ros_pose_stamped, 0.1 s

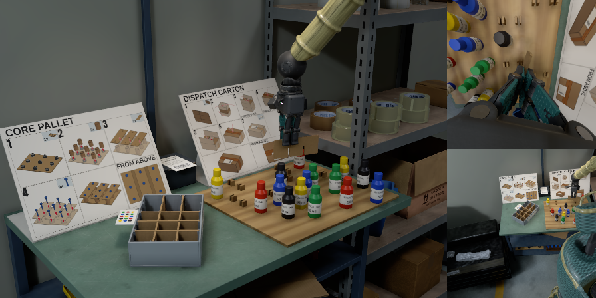R 733 -517 145, 0 0 -100, 66 -75 0, 3. Base. Camera 368 1042 670, 33 -88 -33, -94 -35 0
pose: {position: {x: 0.7328, y: -0.5173, z: 0.1453}, orientation: {x: -0.935, y: -0.354, z: 0.001, w: 0.001}}
gripper: {position: 0.0031}
base: {forward: 0.0000, left: 0.0000, turn_left: 0.000}

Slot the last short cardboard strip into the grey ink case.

pose: {position: {x: 0.7567, y: -0.4795, z: 0.1668}, orientation: {x: -0.938, y: -0.347, z: 0.002, w: 0.000}}
gripper: {position: 0.0000}
base: {forward: 0.0001, left: 0.0000, turn_left: 0.000}
